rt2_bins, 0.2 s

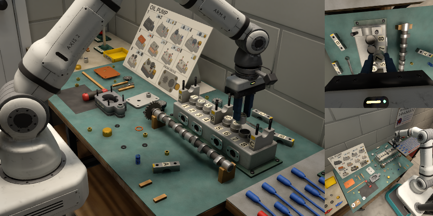R 611 -174 148, -1 0 -100, -100 -1 1, 29. Base. Camera -135 -857 709, 50 72 -48, 83 -56 1

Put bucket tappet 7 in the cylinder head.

0 141 130 119 128 128 127 209 128 128 128
